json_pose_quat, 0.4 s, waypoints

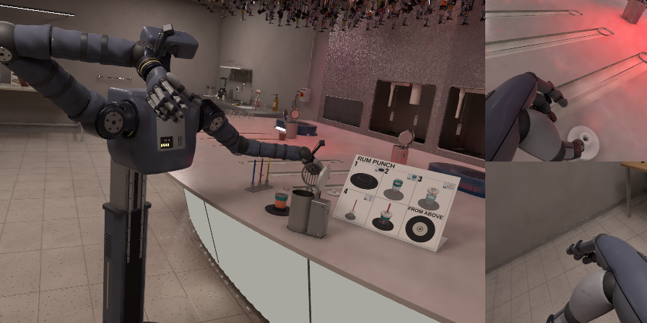R 448 -236 487, 71 43 -56, 48 -87 -7, 96, tips 15 -12 123, 21 106 124, 4 106 125, -13 107 122, -28 104 102. L 276 903 103, 54 52 -66, 70 -72 0, 32, tips 15 -16 125, 15 -82 126, 6 -43 74, -10 -40 66, -21 -40 59. Base. Camera 1119 -877 584, -60 77 -23, 77 63 10
{"right": {"position": [0.448, -0.236, 0.487], "rotation": [0.145, -0.859, -0.206, -0.445], "gripper": 0.096, "thumb": [0.015, -0.012, 0.123], "index": [0.021, 0.106, 0.124], "middle": [0.004, 0.106, 0.125], "ring": [-0.013, 0.107, 0.122], "little": [-0.028, 0.104, 0.102]}, "left": {"position": [0.276, 0.903, 0.103], "rotation": [0.156, -0.845, -0.343, -0.381], "gripper": 0.032, "thumb": [0.015, -0.016, 0.125], "index": [0.015, -0.082, 0.126], "middle": [0.006, -0.043, 0.074], "ring": [-0.010, -0.040, 0.066], "little": [-0.021, -0.040, 0.059]}, "base": [0.000, 0.000, 0.000]}

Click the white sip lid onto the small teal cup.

{"left": {"position": [0.294, 0.921, 0.066], "gripper": 0.028, "thumb": [0.015, -0.015, 0.125], "index": [0.015, -0.076, 0.126]}}
